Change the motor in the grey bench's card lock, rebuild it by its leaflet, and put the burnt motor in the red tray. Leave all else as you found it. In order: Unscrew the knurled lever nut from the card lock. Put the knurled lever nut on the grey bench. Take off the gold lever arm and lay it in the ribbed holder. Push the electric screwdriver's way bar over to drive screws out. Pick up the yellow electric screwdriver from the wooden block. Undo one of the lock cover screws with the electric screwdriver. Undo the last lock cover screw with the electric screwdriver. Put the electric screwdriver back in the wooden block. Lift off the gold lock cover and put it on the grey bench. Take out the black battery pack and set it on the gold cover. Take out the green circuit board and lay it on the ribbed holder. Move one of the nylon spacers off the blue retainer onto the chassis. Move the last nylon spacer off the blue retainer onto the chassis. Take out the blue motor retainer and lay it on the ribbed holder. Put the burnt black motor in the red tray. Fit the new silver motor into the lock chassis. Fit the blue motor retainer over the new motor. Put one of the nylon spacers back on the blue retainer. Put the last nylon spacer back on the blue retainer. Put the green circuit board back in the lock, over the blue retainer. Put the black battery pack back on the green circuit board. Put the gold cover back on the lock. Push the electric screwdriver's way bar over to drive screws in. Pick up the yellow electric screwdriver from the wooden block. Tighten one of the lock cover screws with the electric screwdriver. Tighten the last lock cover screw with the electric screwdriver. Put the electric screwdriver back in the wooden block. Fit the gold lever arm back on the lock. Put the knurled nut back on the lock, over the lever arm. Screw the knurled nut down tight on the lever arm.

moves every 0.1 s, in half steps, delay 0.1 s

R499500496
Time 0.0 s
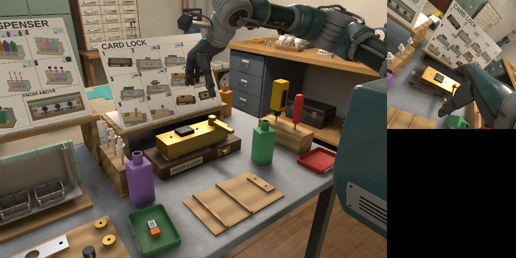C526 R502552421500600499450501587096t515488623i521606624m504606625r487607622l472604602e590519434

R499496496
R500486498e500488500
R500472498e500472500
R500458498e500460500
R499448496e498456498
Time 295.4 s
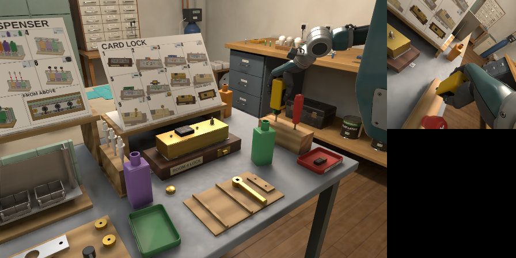C526 R576579480500600500441500581036t515520625i524572626m506572626r490540561l479540555e667516429

R500440498t502528492i498486496m500486495l500500498
R499442496t502529491i498485496m499485495r500501497l500500498
R497446496m499485495l500501498
R500456498r499501498
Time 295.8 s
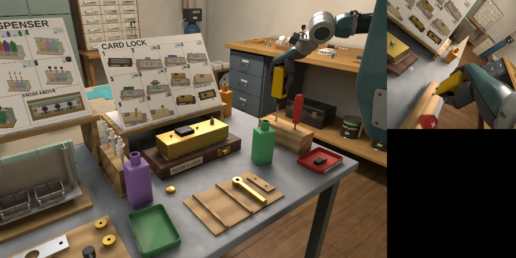C526 R576568480499600500441500581036t515520624i523571625m506571625r491541558l479540553e668514428

R500472498
hold
Rr500502499l500501499
hold
R497496496
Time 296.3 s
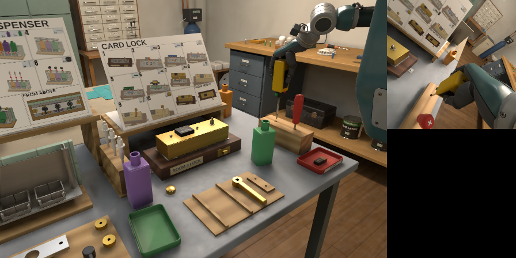C526 R576563480499600500441500581036t515520624i523571625m506571625r490542556l478542551e668512428

R485482490
R467468482
R440466470e461486525
R418472460
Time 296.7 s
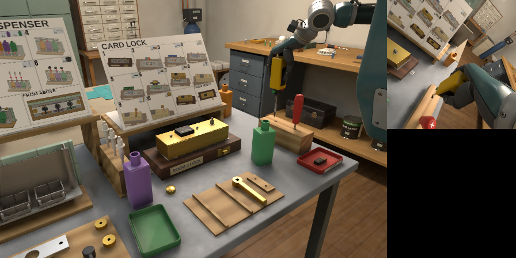C526 R572560478499600499441500581036t515520624i523571625m506571625r490543556l478542551e667512430

R405478454
R403482452500502500500
R403486452
R403486452e413494530
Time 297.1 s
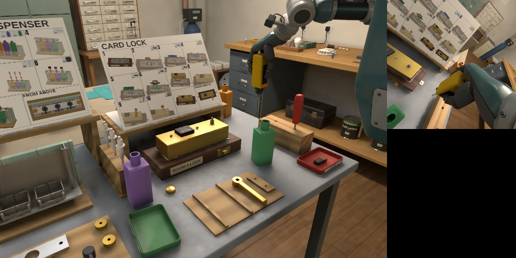C526 R552556469500600499442500581036t515520624i523571625m506571625r490543556l478542551e653510437

R403488452500500502500e411492526
R403488450498502502500e408494520
R403488452e407496514
R401486452500502502500e404492509
